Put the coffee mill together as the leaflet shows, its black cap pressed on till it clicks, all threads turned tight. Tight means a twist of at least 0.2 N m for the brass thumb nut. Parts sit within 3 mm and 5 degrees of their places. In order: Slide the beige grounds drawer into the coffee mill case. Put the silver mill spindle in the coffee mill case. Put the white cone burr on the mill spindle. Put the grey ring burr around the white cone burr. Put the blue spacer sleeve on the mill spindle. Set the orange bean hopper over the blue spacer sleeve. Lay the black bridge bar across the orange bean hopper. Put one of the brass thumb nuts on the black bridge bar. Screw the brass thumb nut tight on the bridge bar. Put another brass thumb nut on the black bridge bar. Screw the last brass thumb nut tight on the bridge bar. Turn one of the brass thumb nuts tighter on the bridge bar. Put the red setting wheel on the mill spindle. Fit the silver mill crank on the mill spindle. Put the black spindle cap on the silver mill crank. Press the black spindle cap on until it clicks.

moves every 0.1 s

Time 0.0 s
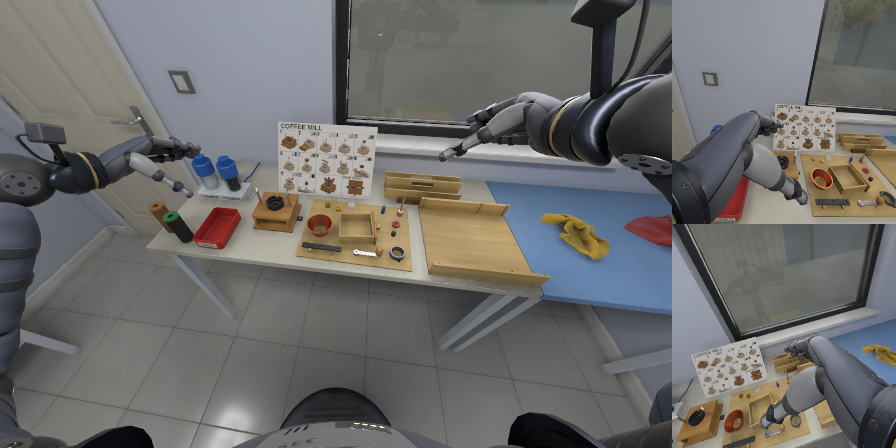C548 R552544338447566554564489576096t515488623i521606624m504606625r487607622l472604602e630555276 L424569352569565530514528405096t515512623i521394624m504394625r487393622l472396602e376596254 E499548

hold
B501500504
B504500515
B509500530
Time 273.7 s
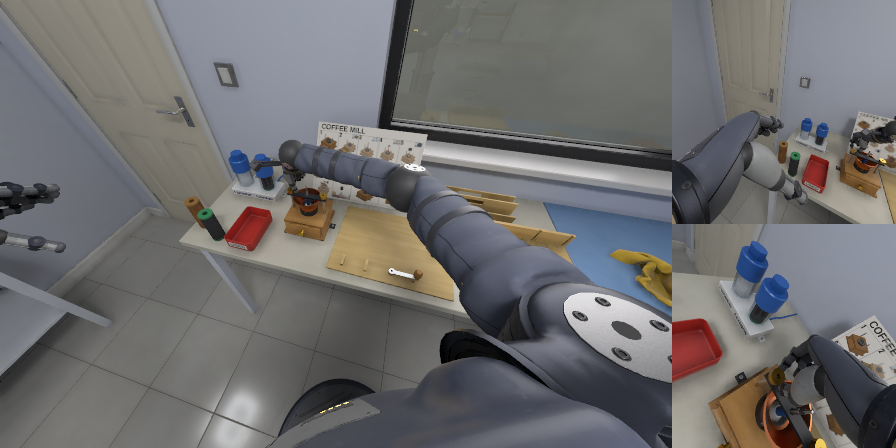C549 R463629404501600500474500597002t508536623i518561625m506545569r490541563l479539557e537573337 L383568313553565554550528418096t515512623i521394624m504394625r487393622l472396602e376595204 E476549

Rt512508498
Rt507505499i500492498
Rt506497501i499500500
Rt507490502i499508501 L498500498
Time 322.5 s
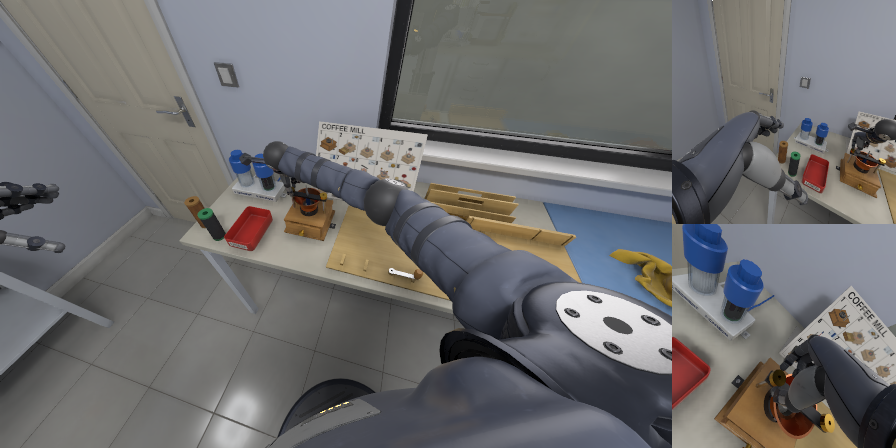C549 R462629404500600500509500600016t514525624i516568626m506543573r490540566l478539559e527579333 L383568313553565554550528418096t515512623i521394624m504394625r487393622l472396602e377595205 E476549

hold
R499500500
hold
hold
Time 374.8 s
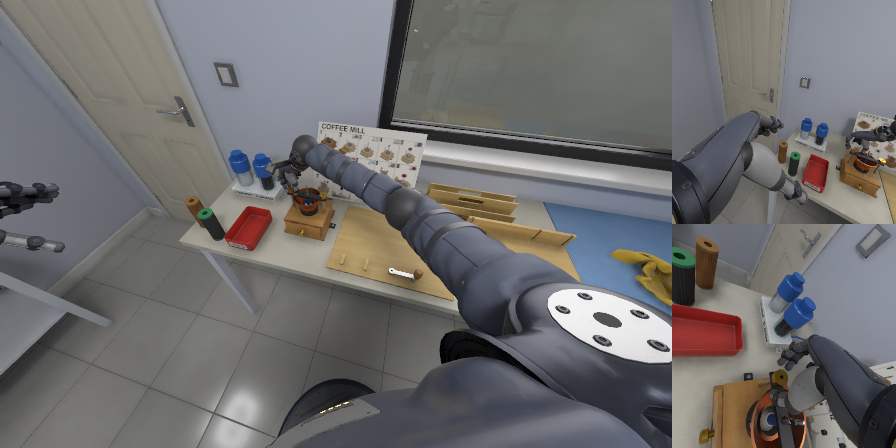C549 R461629404500600500436499577038t515520624i524574626m506574625r490540566l479539559e538584334 L383568313553565554550528418096t515512623i521394624m504394625r487393622l472396602e376595205 E476549

hold
R500500500500500500500t500504500i500495500m500496500
Rt500505500i500494500m500495500
Rt500505500i500494500m500495500
Rt500505500i500494500m500495500
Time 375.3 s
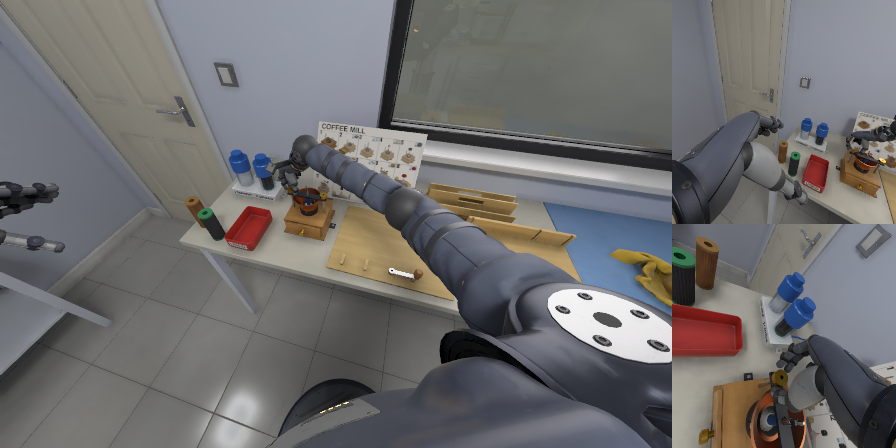C549 R461629404500600500436499577029t515524624i524568626m506569625r490540566l479539559e538584334 L383568313553565554550528418096t515512623i521394624m504394625r487393622l472396602e377595205 E476549

Rt500504500i500494500m500495500
Rt500504500i500494500m500495500
Rt500504500i500493500m500495500
Rt500502500i500498500m500495500
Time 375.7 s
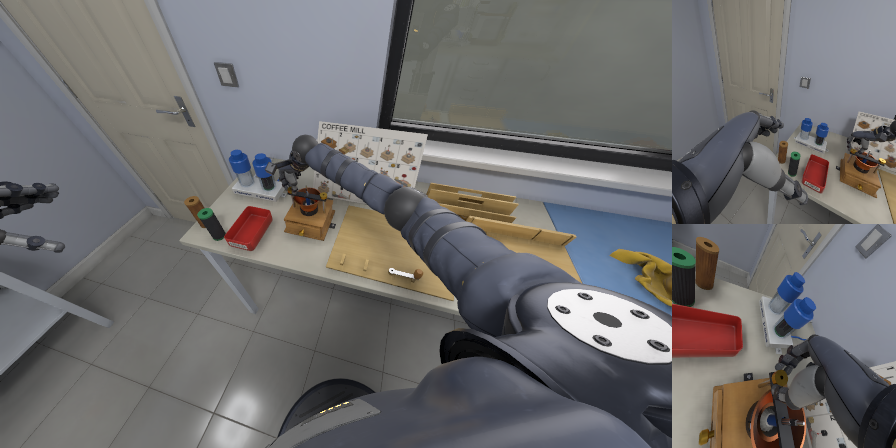C549 R461629404500600500436499577020t515528625i524562626m506564626r490540566l479539559e538584334 L383568313553565554550528418096t515512623i521394624m504394625r487393622l472396602e377595205 E476549

Rt501507498i499495498m500497498
Rt502520494i498490496m499492496r500500498l500501498
Rt503531488i497484494m499486493r500500497l501500497
Rt504533486i497483493m499485493l501501497
Rt504533486i497482493m500484493r500500497l501501498
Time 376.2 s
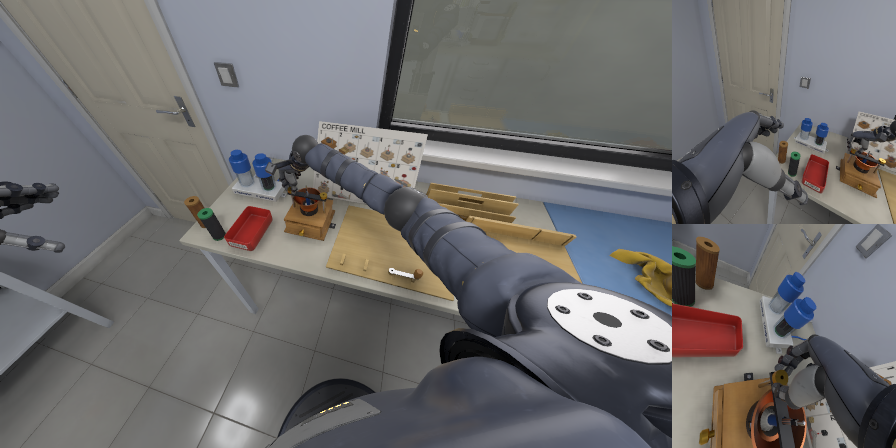C549 R461629404500600500436500577016t515531624i524561625m506562625r490540563l479540557e538585334 L383568313553565554550528418096t515512623i521394624m504394625r487393622l472396602e377595205 E476549

Rr500500497l501500498
Rl500500498
R500499500t503532486r500500497l500500498
hold
Rr500501497l500501498
hold
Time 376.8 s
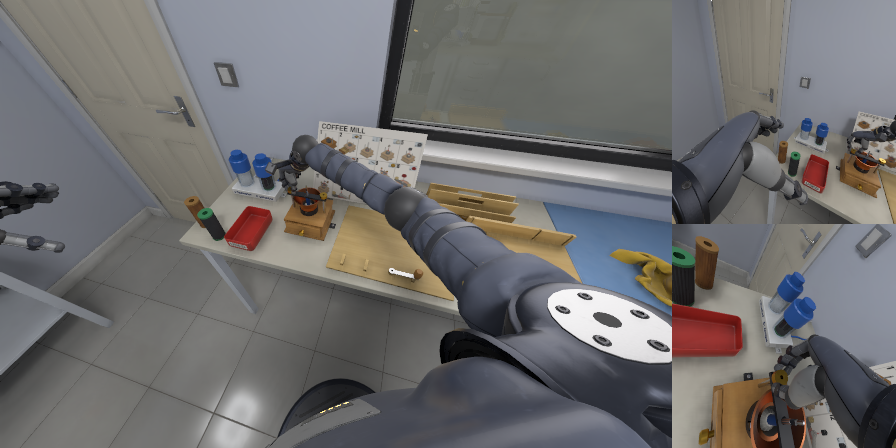C549 R461629404500600500436499577016t516531624i525560625m507563625r490541559l479540553e538585334 L383568313553565554550528418096t515512623i521394624m504394625r487393622l472396602e377595205 E476549

R500499500500501500500
R500499500500507500500r499501498l500501498e500497501
R500499500500514500500
R500499500500518500500
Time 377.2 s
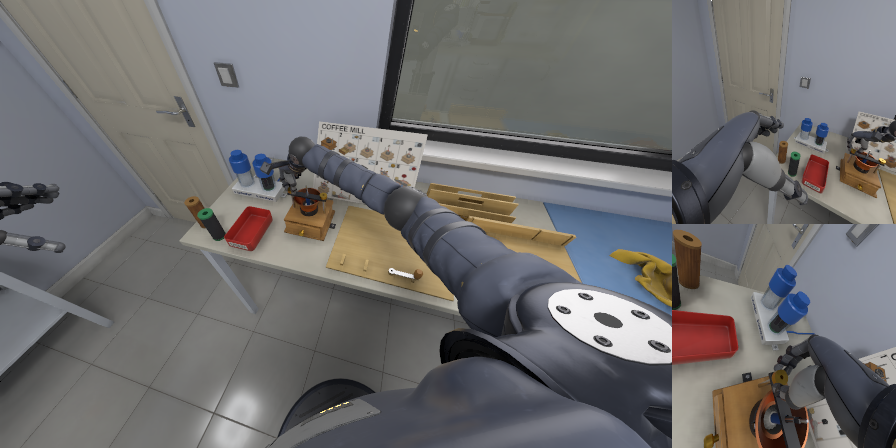C549 R461629404500600500448500585015t514531624i526560625m507563625r490542556l478542551e538584334 L383568313553565554550528418096t515512623i521394624m504394625r487393622l472396602e377595205 E476549

R500499500500519500500t504529488i495485494m498485493r500502499
R500499500500518500500t506526490i496487495m498486494
R501499500500518500500t508523492i496489496m498488495
R502499501500519500500t511526490i497487495m499486494
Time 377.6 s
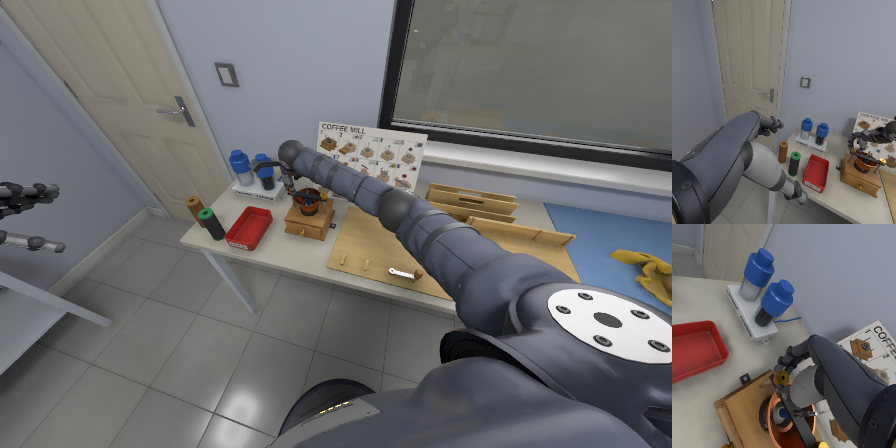C549 R461629403499600500473500596015t509531624i525559625m506563625r490543555l478542551e535585333 L383568313553565554550528418096t515512623i521394624m504394625r487393622l472396602e377595205 E476549

R502499501500519500500t512529488i496486495m499484493
R503499501500519499500t514532486i496485494m499483492
R503499501500518499500t516532486
R504499501500512499500t518532486m500482491
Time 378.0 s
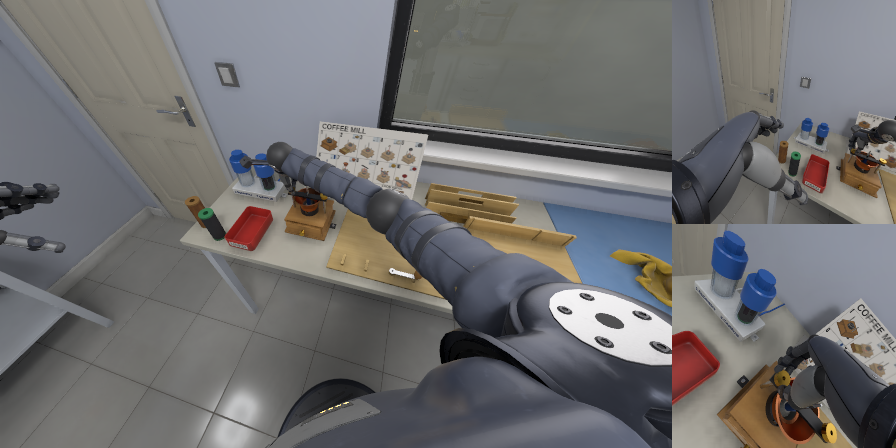C549 R461629404500600501498499600014t505532623i524558625m505563625r490543555l478542551e529584331 L383568313553565554550528418096t515512623i521394624m504394625r487393622l472396602e377595205 E476549

Rt520532486i497485494 L502499500
hold
Rt518533485i496482492m499484492
R499499500 L499500499
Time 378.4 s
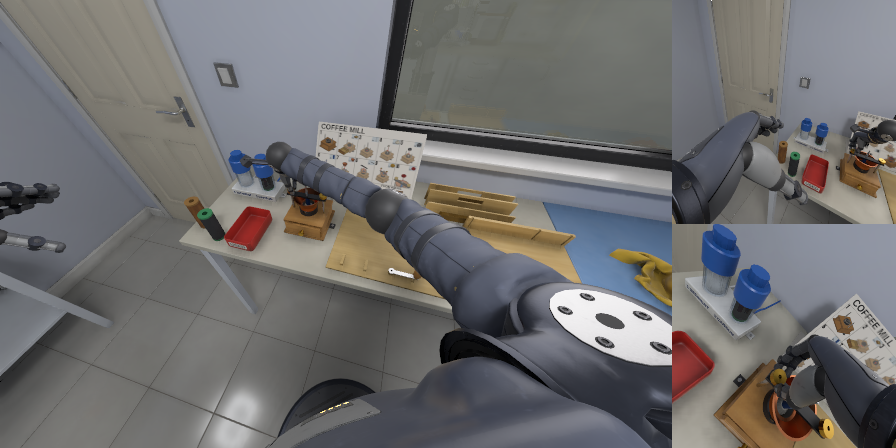C549 R461629404500600501500499600013t511532624i525561626m506559624r490543555l478542551e527584332 L383568313553565554550528418096t515512623i521394624m504394625r487393622l472396602e376595205 E476549

Ri494479491m499489495
hold
L500500500
Rt513525491i498483494m500492497
Rt505509498i500494498m500497499
Rt500499500i500501500m500501500
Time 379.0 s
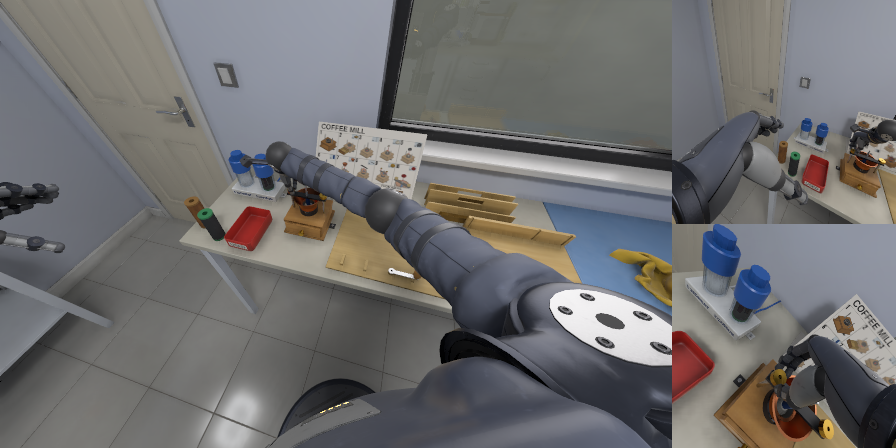C549 R461629404500600501500499600015t511530624i524562626m505559624r490543555l478542551e527584332 L383568313553565554550528418096t515512623i521394624m504394625r487393622l472396602e376595205 E476549

Rt500498500i499502500m500502500
Rt501497500i499504500m500503500
Rt501497500i500504500m500504500
Rt504490500i500510499m501514500r500498504l500498504
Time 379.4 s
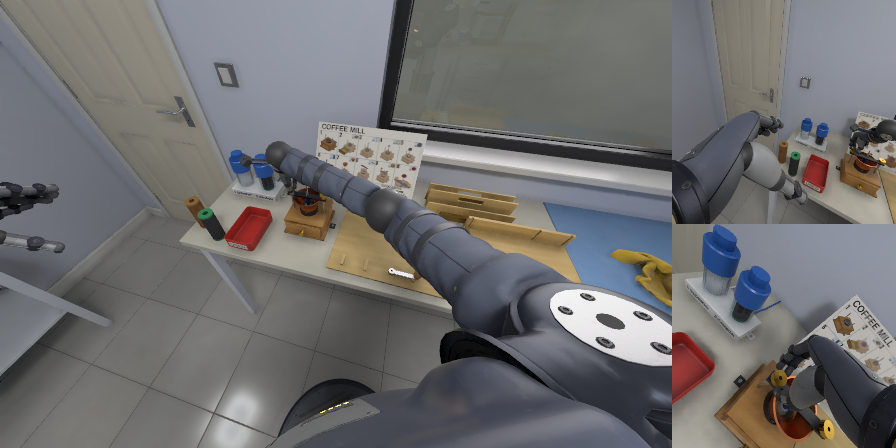C549 R461629404500600501500499600023t510526624i523567626m505563624r490543555l478542551e527583331 L383568313553565554550528418096t515512623i521394624m504394625r487393622l472396602e377595205 E476549

Rt505490500m501515500l500499503
Rt504494500i500506499m501510500r500498507l501498506
Rt502499500m500502501r500499503l500500503
Ri501500500m500498501l500500503 L501500501
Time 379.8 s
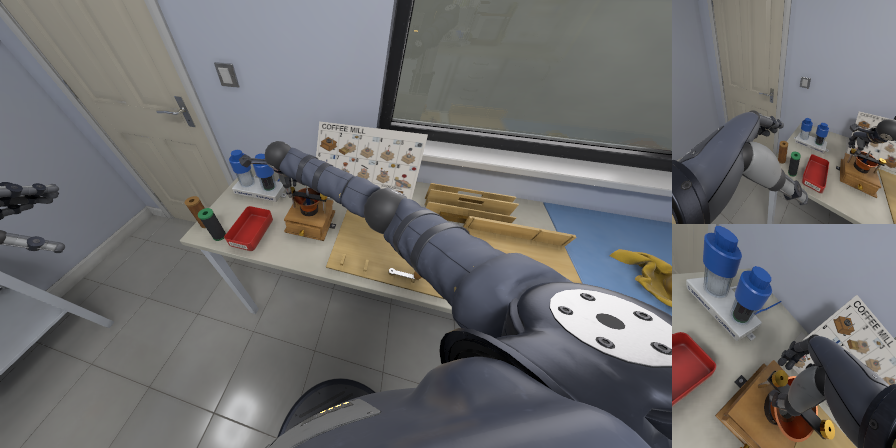C549 R461629404500600501500499600040t515519624i523574625m506575625r490541562l478540556e527583331 L383568313553565554550528418096t515512623i521394624m504394625r487393622l472396602e377595205 E476549

Rt500502500r500500502l500500502
R501500500
Rr500500502
R500500499r500500502l501500501 L500499499
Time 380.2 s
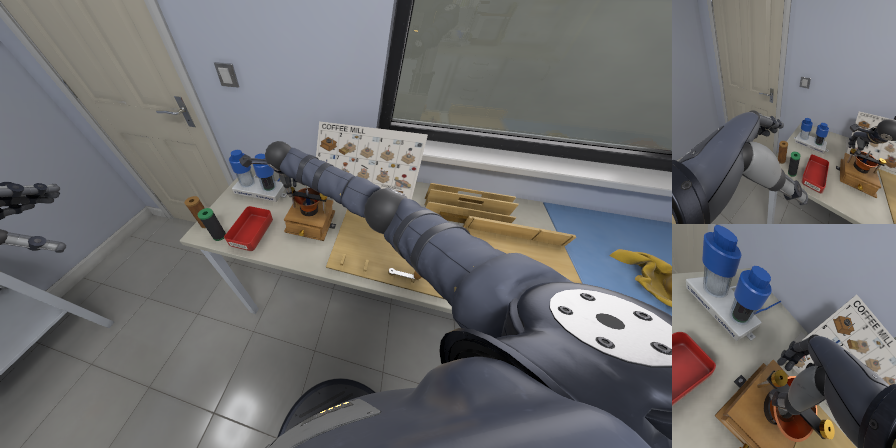C549 R461629404500600500500500600038t515520624i524574625m506573625r490541564l478540558e527583331 L383568313553565554550528418096t515512623i521394624m504394625r487393622l472396602e377595205 E476549

Rr500500502
hold
R500500500500499500500r500499501l500499501
R500500500500492500500
R500500500500485500500
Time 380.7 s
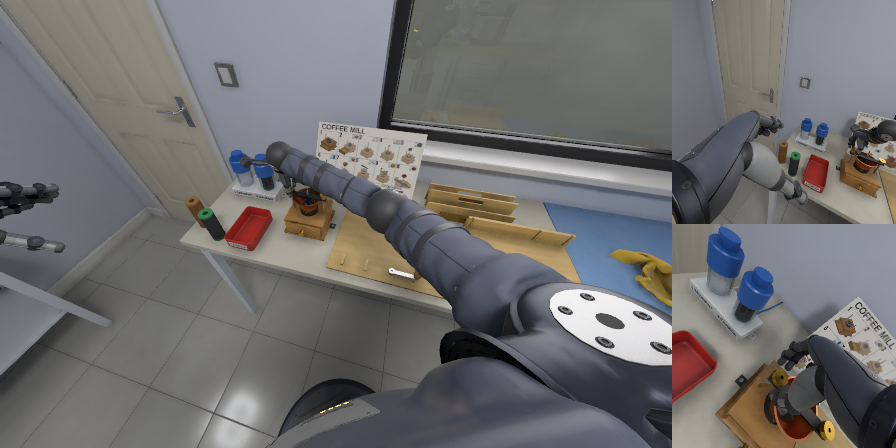C549 R461629404500600500495500600038t515520624i524574625m506573625r490540566l479539559e528584332 L383568313553565554550528418096t515512623i521394624m504394625r487393622l472396602e377595205 E476549

R501500501500482501500
R501500500500482501500e516501504
R501500500500482500500
R500499500500482500500
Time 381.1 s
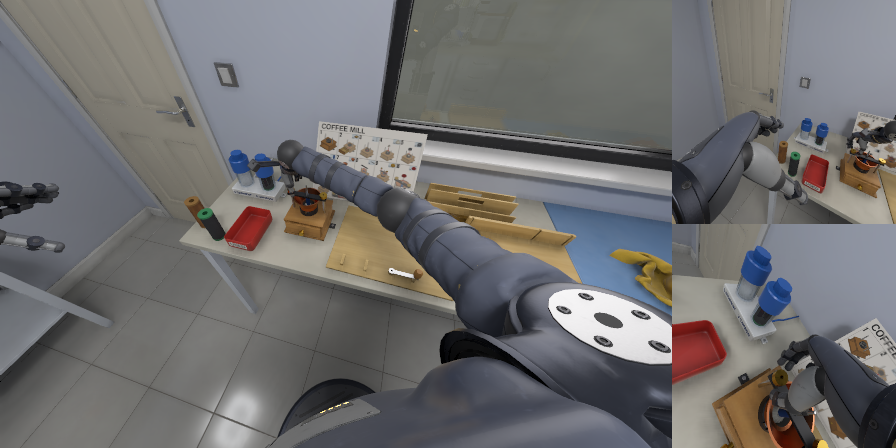C549 R461629404500600501468499595038t515520624i524574625m506573625r490540566l478539560e534584333 L383568313553565554550528418096t515512623i521394624m504394625r487393622l472396602e376595205 E476549

R500500500500482500500
R500500500500482500500
R501500500500482500500
R501500500500483501500
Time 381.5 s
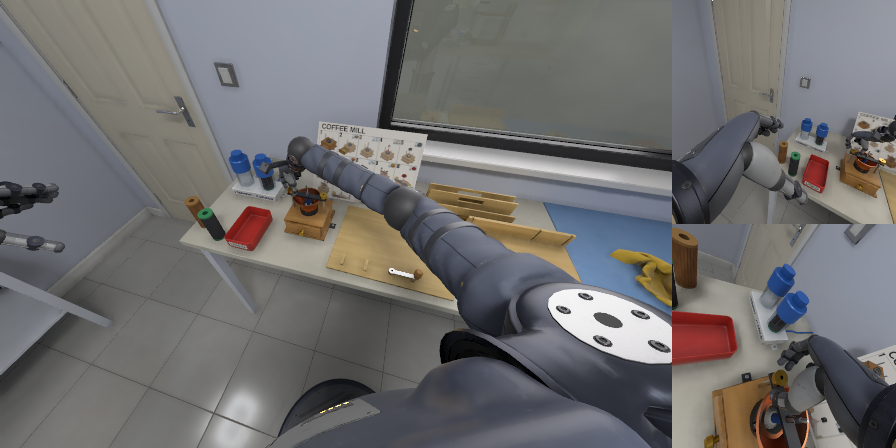C549 R461629404500600501444500583038t515520624i524574625m506573625r490540566l478539560e538584334 L383568313553565554550528418096t515512623i521394624m504394625r487393622l472396602e377595205 E476549

R500500500500489501500
hold
hold
hold
Rt500504500i500496500m500495500
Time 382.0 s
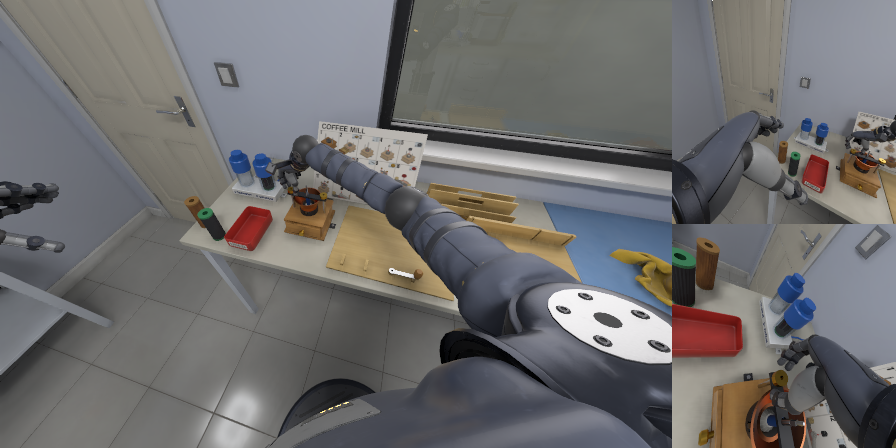C549 R461629404499600501436499577038t515520624i524574625m506573625r490540566l478539560e538584334 L383568313553565554550528418096t515512623i521394624m504394625r487393622l472396602e377595205 E476549

hold
Rt500504500i500496500m500495500
Rt500503500i500496500m500495500
Rt500503500i500496500m500495500
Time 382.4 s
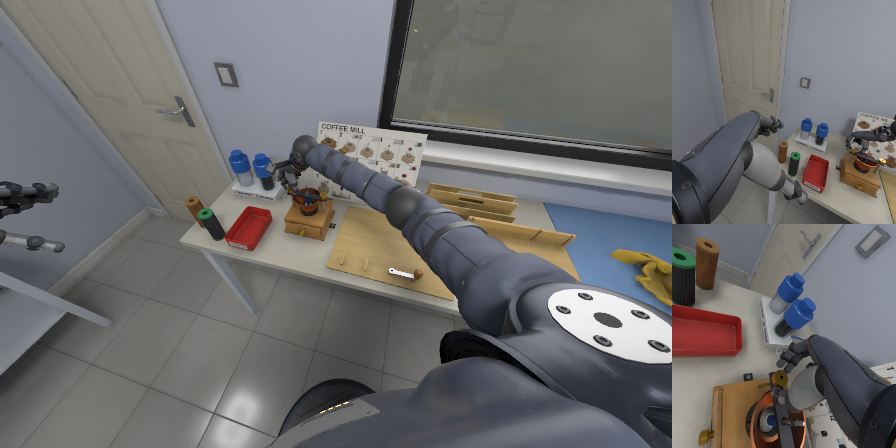C549 R461629404499600501436499577028t515525624i524569625m506567625r490540566l478539560e538584334 L383568313553565554550528418096t515512623i521394624m504394625r487393622l472396602e376595205 E476549

Rt500503500i500496500m500495500
Rt500504500i500496500m500495500
Rt500504500i500496500m500495500
Rt500504500i500496500m500500499
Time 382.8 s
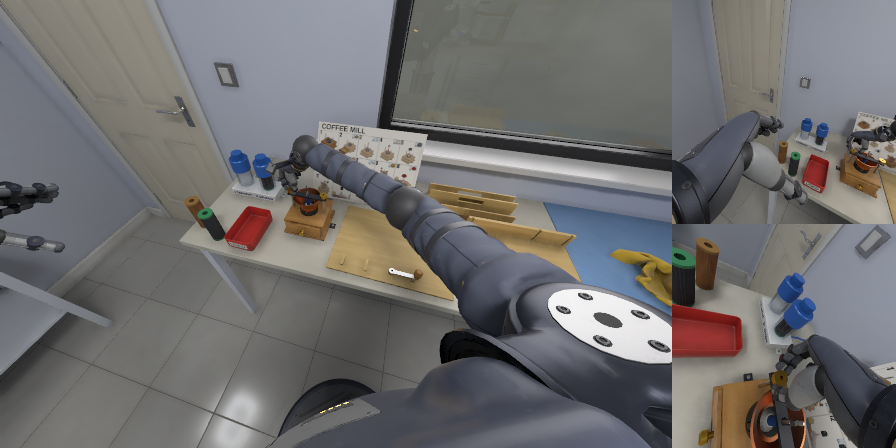C549 R461629404499600501436499577021t515528624i524564625m506563626r490540566l478539560e538584334 L383568313553565554550528418096t515512623i521394624m504394625r487393622l472396602e377595205 E476549

Rt500499500i500495500
Ri500495500
Rt501509498i499497499m500494498
Rt502523493i498491496m499488496r500501498l501501498
Rt502525492i498490496m499487496r500500497
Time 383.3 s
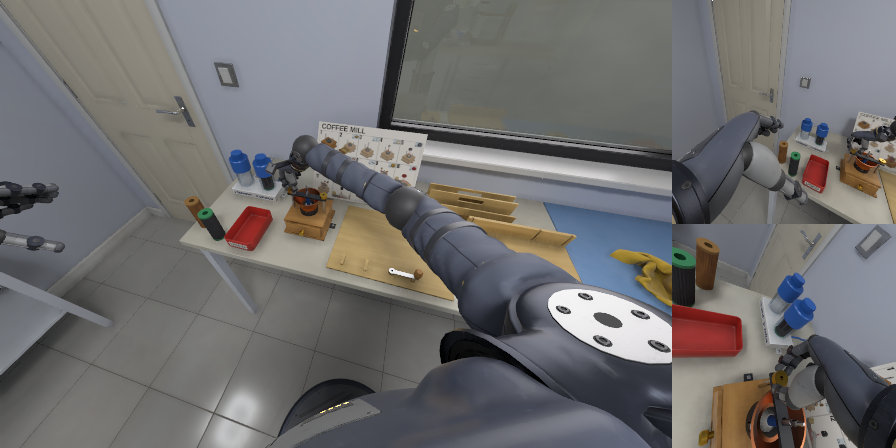C549 R461629404499600501436499577017t515530624i524561625m506562625r490540565l479539559e538584334 L383568313553565554550528418096t515512623i521394624m504394625r487393622l472396602e377595205 E476549

Rt502526491i498489496m499487495l501501497
Rt502526490i498488495m500486494r500500497
Rr500500497l500500498
Rt502526490r500500497l500500498
Rr500500497l500500498
hold
Ri497489496r500501497l500501498
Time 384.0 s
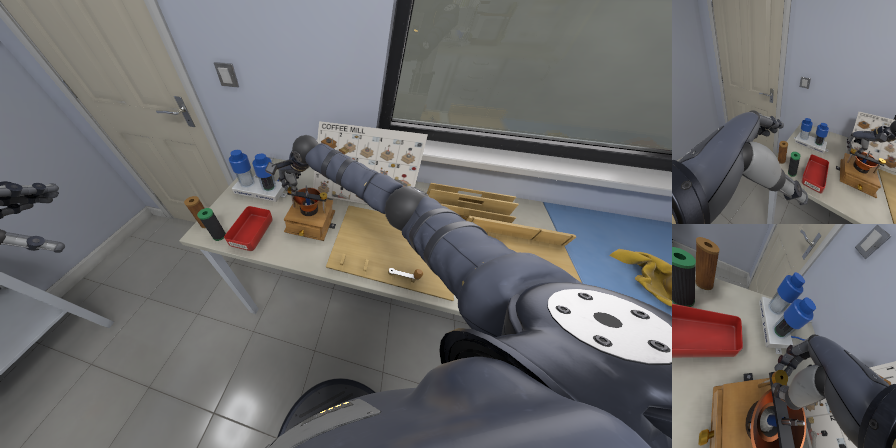C549 R461629404499600501436499577016t515530624i525560625m506562625r490540559l479540554e538584334 L383568313553565554550528418096t515512623i521394624m504394625r487393622l472396602e377595205 E476549

R500499500500504500500
R500499500499511500500
R500500500499517500500r499501499l500501498
R500500500500519499500
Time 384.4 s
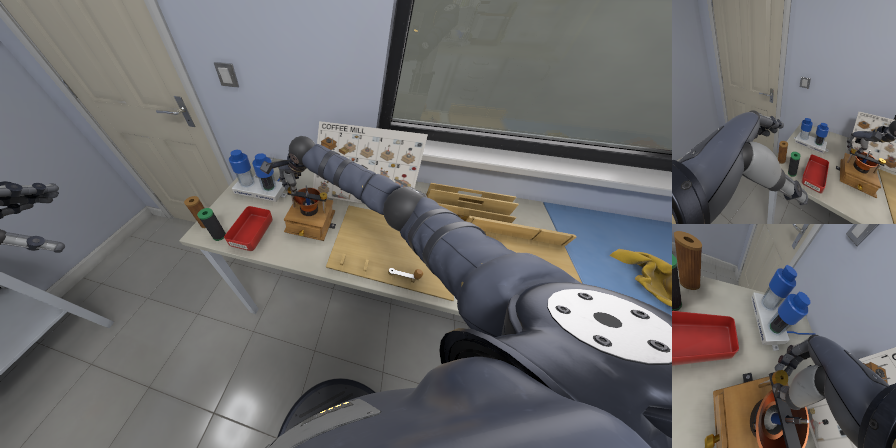C549 R461629404499600500448500585016t513530624i524560625m506562625r490541557l478541552e537585333 L383568313553565554550528418096t515512623i521394624m504394625r487393622l472396602e377595205 E476549

R500499501500518499500t505529488i497487495m499484493
R501499501500518500500t507533486i497485494m499482491r500501499
R501499501501519500500t510536483i497484494m499480490
R502499501500519500500r500501499e489495500
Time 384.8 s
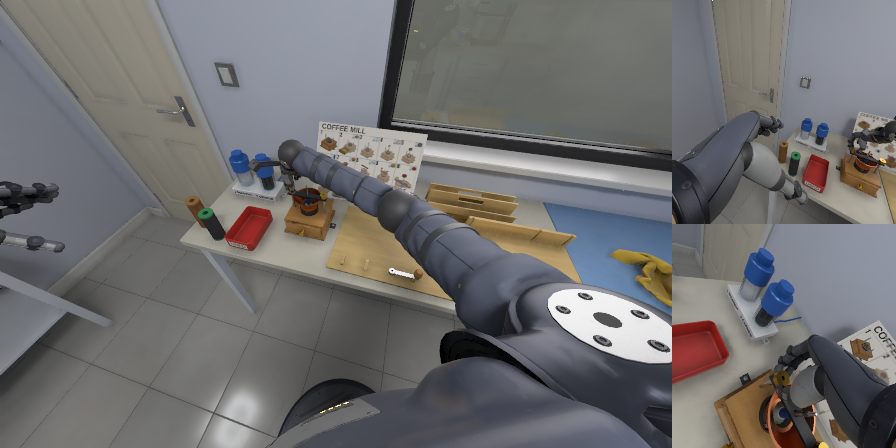C549 R461629403500600500473500596013t508532623i525558624m504562625r490542556l478542551e533585333 L383568313553565554550528418096t515512623i521394624m504394625r487393622l472396602e377595205 E476549

R503499502500519500500t513535483i496486494r500501499
R503499502500519499500t515535484
R503499502500515499500
R503499502500508500500t518534484i496486494m505480490
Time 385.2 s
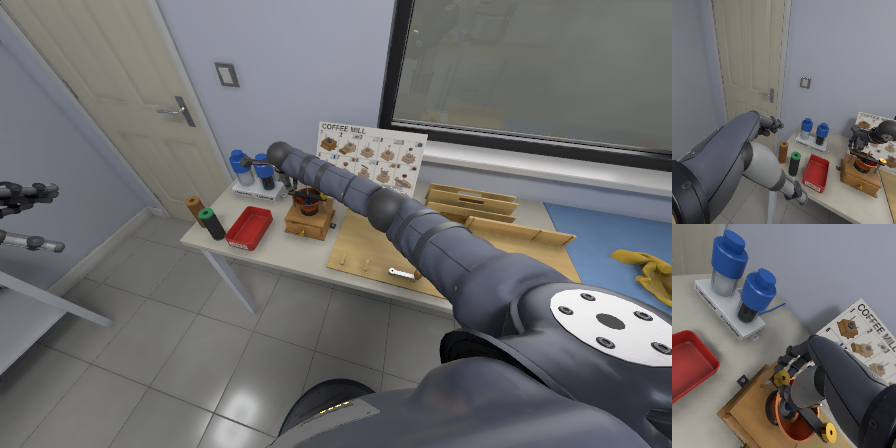C549 R461629404500600500498500600011t506533623i525559625m501559624r490543556l478542551e528583332 L383568313553565554550528418096t515512623i521394624m504394625r487393622l472396602e377595205 E476549

Ri496483492m504484491
R499499500i496480491m502488493
hold
hold
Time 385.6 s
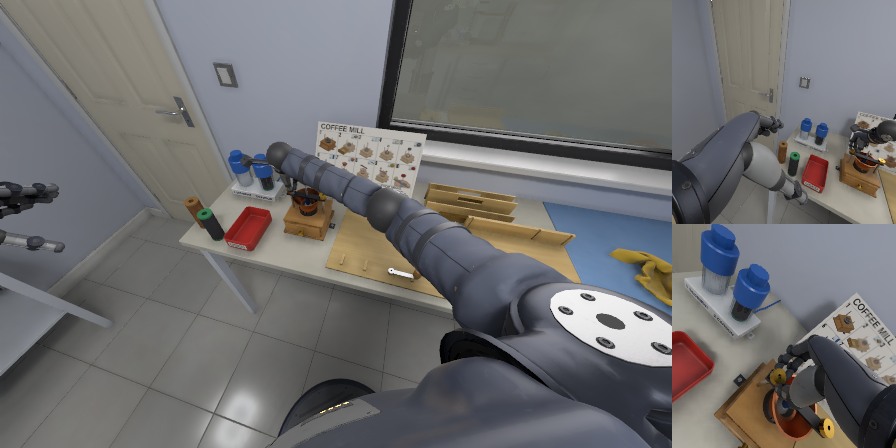C549 R461629404500600500501500600011t511533623i526562625m505555623r490543556l478542551e528583332 L383568313553565554550528418096t515512623i521394624m504394625r487393622l472396602e376595205 E476549

hold
Rt514535483i494478490m500490494
hold
R499500500500500500500
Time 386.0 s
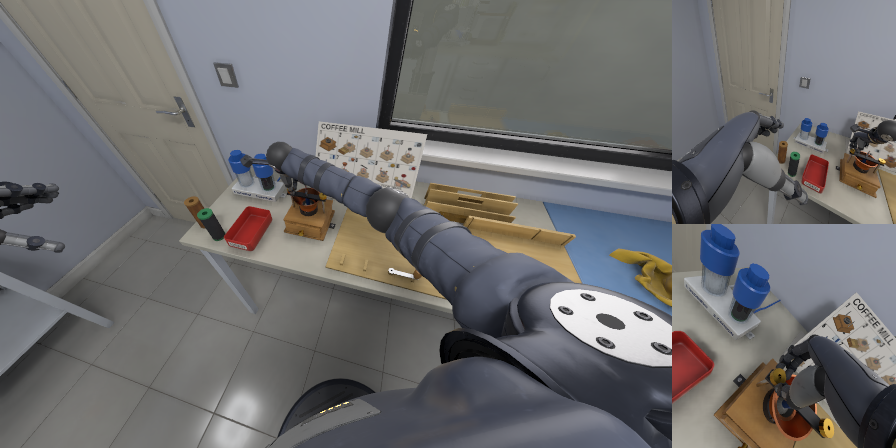C549 R462629404500600500501500600011t512532623i520563625m506555622r490543556l478542551e528583332 L383568313553565554550528418096t515512623i521394624m504394625r487393622l472396602e376595205 E476549

R498500500i500478491m500491495
hold
Ri501478491m500498500
Ri499477490m500502502
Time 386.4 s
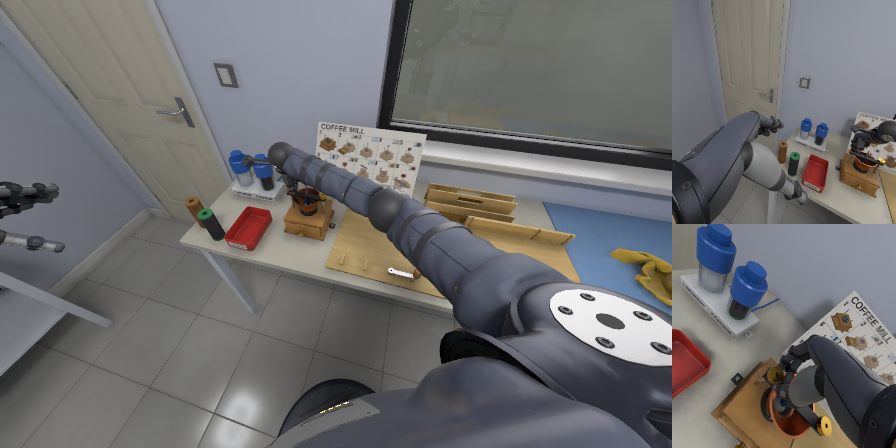C549 R463629404500600500502500600006t515534623i522563625m506547618r490543556l478542551e528584332 L383568313553565554550529418096t515512623i521394624m504394625r487393622l472396602e376595205 E476549

hold
Rt508528488i498481493
Rt503511497i497492498m500499500
Rt500499500i498501500m500499499
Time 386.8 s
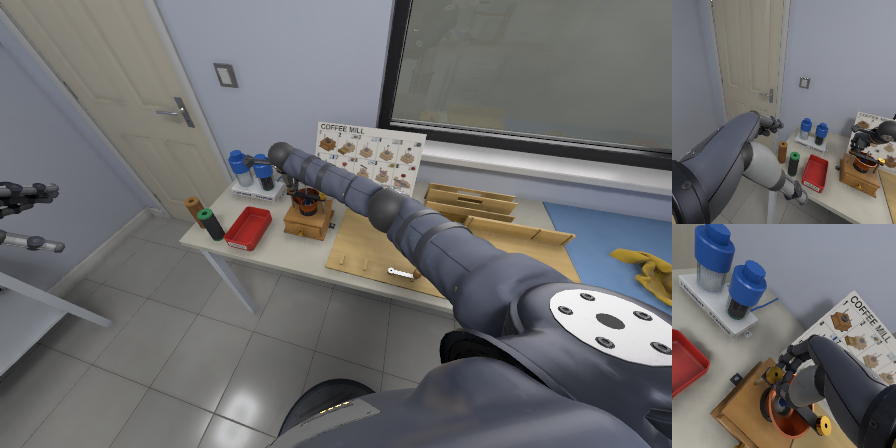C549 R463629404500600500502500600007t515534623i524562625m506550620r490543556l478542551e528584332 L383568313553565554550529418096t515512623i521394624m504394625r487393622l472396602e376595205 E476549

Rt501498500i498502500m500500499
Rt502497500i499504500m500503499
Rt503497500i499505500m500505500
R496499499t503489500i500511500m501518503r500499502l500500502
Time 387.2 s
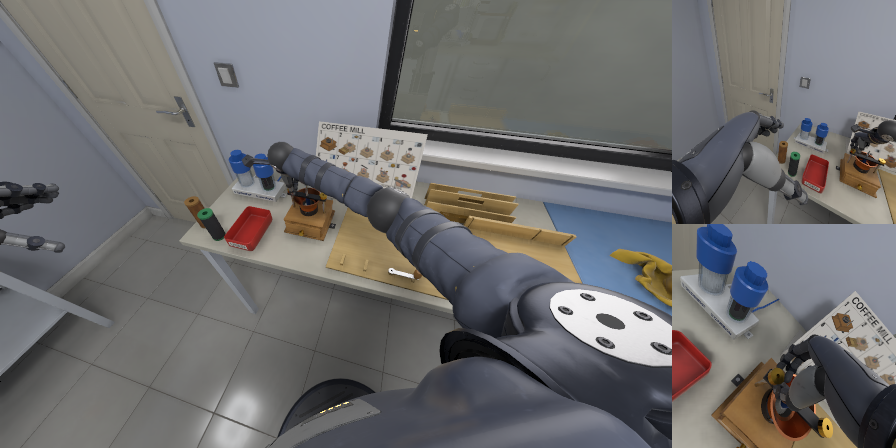C549 R462629404500600500502500600015t513529624i522566625m506551619r490543556l478542551e528583332 L383568313553565554550528418096t515512623i521394624m504394625r487393622l472396602e376595205 E476549

Rt503489500i501508500m501524505r500498506l500499504
Ri501504500m501526505r500499505l501498506
Rt500498501i501500500m500511503r500499503 L500500501
Rm500501501r500498503l500500503
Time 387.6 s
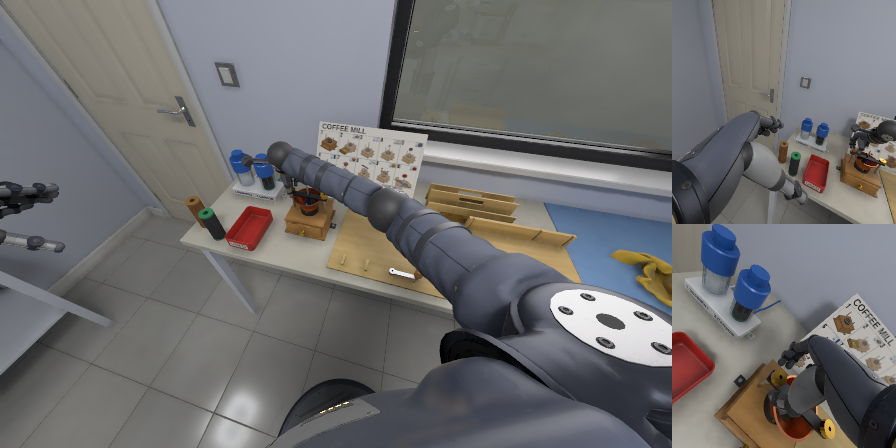C549 R462629404500600500501500600042t516518624i523573625m507578625r490541561l479540556e528583332 L383568313553565554550528418096t515512623i521394624m504394625r487393622l472396602e377595205 E476549

R502500500m500496501r500498504l500500502
Rr500499503
Rr500500502
Rr500501501l500499501
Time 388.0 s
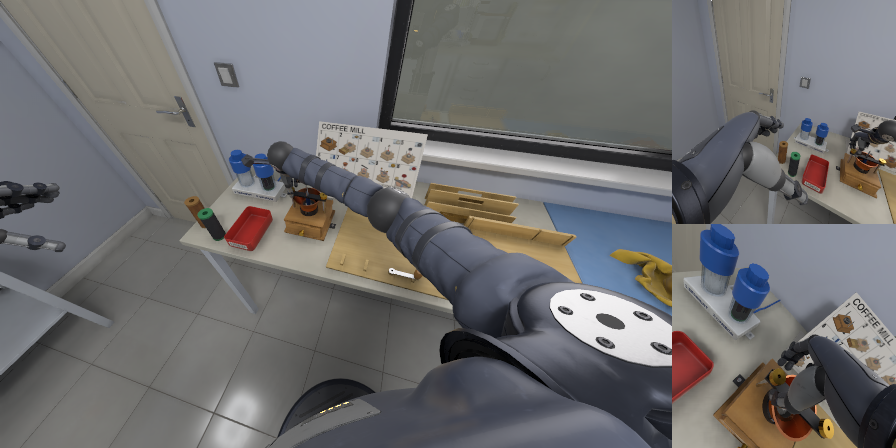C549 R462629404500600500501500600039t515520625i523573625m507574626r490539564l478540558e528583332 L383568313553565554550528418096t515512623i521394624m504394625r487393622l472396602e377595205 E476549

Rr500501501
R500500500r500501501
R499500500500499500500l501500501
R497499499500493500500 L500500499
R496498499500486500500
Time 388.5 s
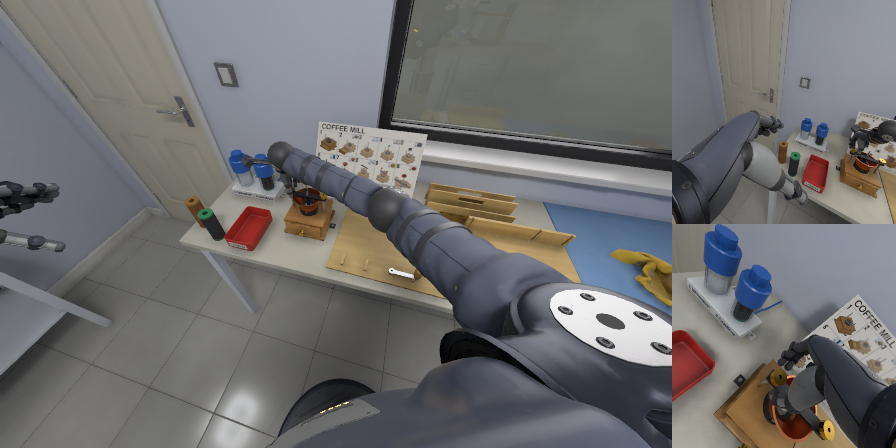C549 R461629404500600500496500600039t515520625i523573625m507574626r490540566l479539560e529583332 L383568313553565554550528418096t515512623i521394624m504394625r487393622l472396602e377595205 E476549

R498499500500482500500
R499500500500481500500
R500500500500481500500
R500500500500482500500
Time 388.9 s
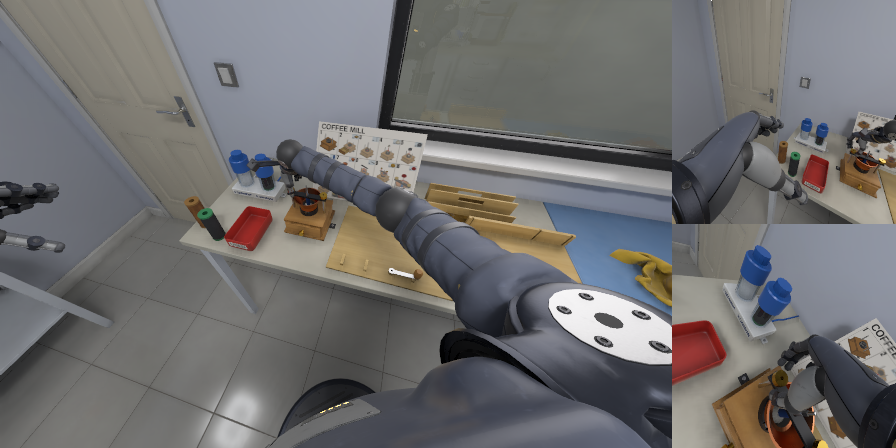C549 R461629404500600500469500595039t515520625i523573625m507574626r490540566l479539560e534584333 L383568313553565554550528418096t515512623i521394624m504394625r487393622l472396602e376595205 E476549

R501500500500482500500
R500500500500482501500
R500500500500482501500
R501500500500483500500
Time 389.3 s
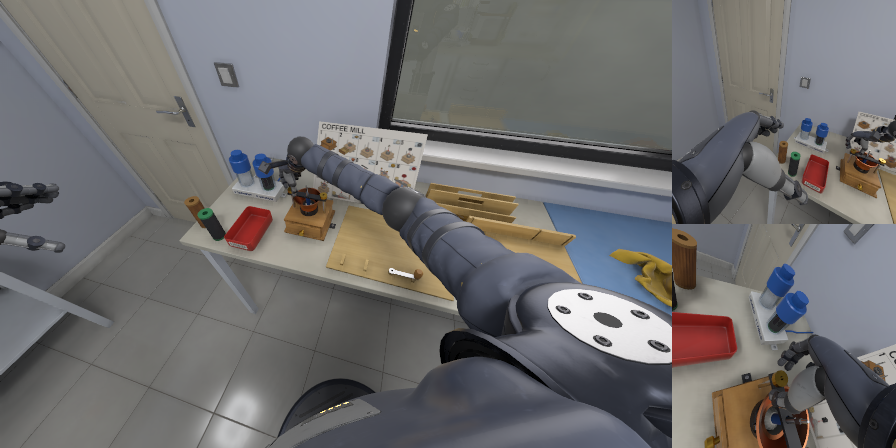C549 R461629404500600500444500583039t515520625i523573625m507574626r490540566l479539560e537584334 L383568313553565554550528418096t515512623i521394624m504394625r487393622l472396602e377595205 E476549

R501499500500489500500
hold
hold
R500500500500500500500t500504500i500497500m500496500
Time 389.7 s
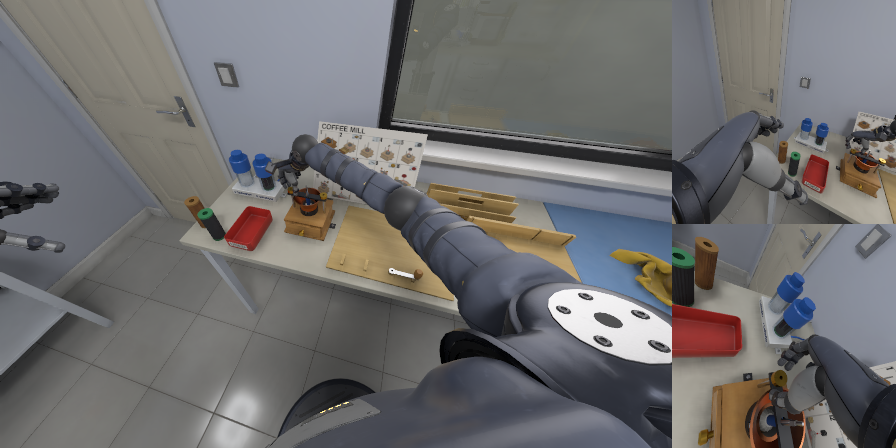C549 R461629404500600500436500577038t515520625i523573625m507574626r490540566l479539560e538584334 L383568313553565554550528418096t515512623i521394624m504394625r487393622l472396602e377595205 E476549

Rt500506500i500495500m500494500
hold
Rt499505500i500495500m500494500
Rt499505500i500495500m500494500
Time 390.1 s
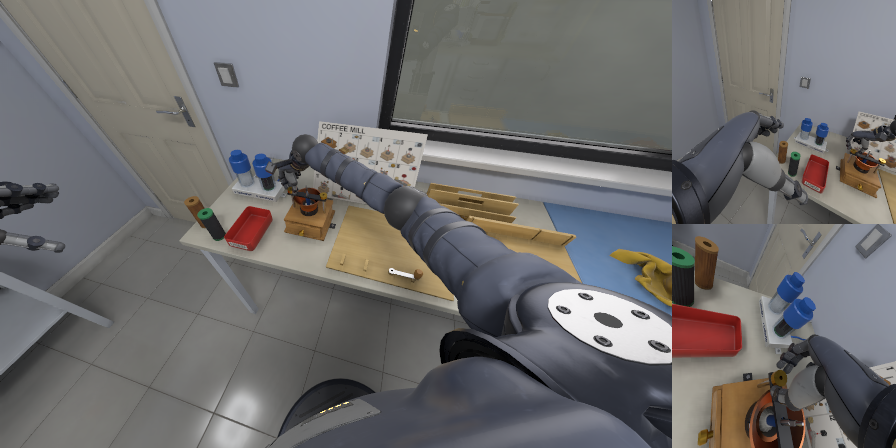C549 R461629404500600500436500577025t515526625i523567625m507566626r490540566l479539560e538584334 L383568313553565554550528418096t515512623i521394624m504394625r487393622l472396602e377595205 E476549

Rt500505500i500495500m500494500
Rt500501500i500495500m500494500
Ri500495500m500499499
Rt500502499i500499500m499498499
Rt501516496i499495498m499492497r500500499l500500499
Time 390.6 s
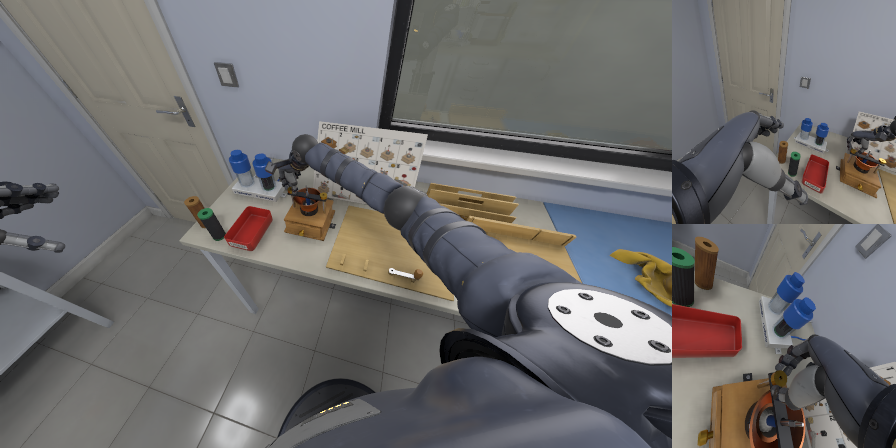C549 R461629404500600500436500577020t515527625i524562626m506563626r490540566l479539560e538584334 L383568313553565554550528418096t515512623i521394624m504394625r487393622l472396602e377595205 E476549

R501500499t503528490i498489495m499487494r500500497l500500497
Rt503530489i498487495m499486494
Rr500500497l501500497
Rr500500497l501501497
hold
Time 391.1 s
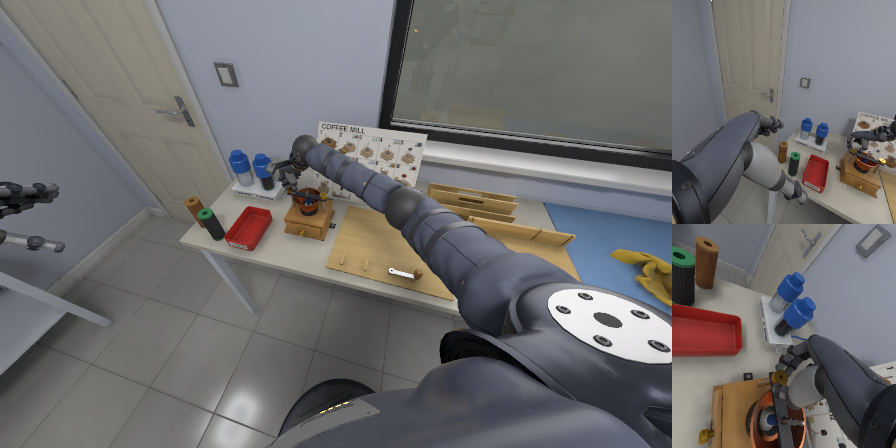C549 R461629404500600500436500577016t515530624i523562625m505561625r490540562l479539556e538584334 L383568313553565554550528418096t515512623i521394624m504394625r487393622l472396602e377595205 E476549

Rr500500497l500500498
Rr500500497l500500498
R499500500
hold
Rt503531487i498485494m500486493r500501498l500501498
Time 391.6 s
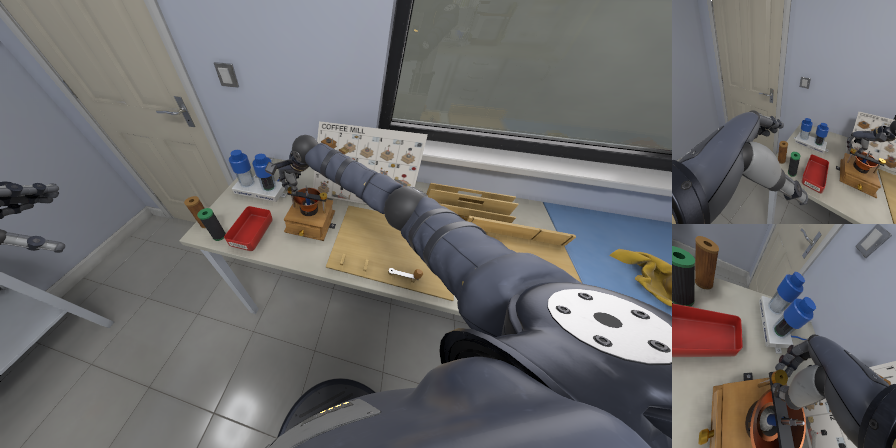C549 R461629404500600500436500577016t515530624i524562625m505561625r490540558l479540553e538584334 L383568313553565554550528418096t515512623i521394624m504394625r487393622l472396602e376595205 E476549

R499500500500507500500t503532486i498484494m500485493
R499500500500514500500t503534485i497483494m500484492
R499499500500518500500t504537482i496482493m500483491r499501499l500501499
R499499501500519500500e494498499
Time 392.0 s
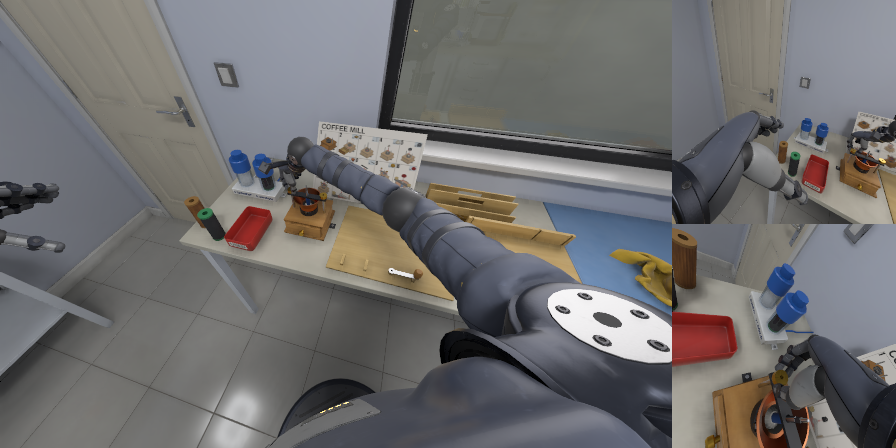C549 R461629404500600500450500587015t512531624i524561625m504560625r490541557l478541551e537585333 L383568313553565554550528418096t515512623i521394624m504394625r487393622l472396602e376595205 E476549

R500500501500519500500t508537483m501482491r499501499
R502499501500519500500r500502499
R502500501500519500500
R500500500500518500500t511537482m497482491
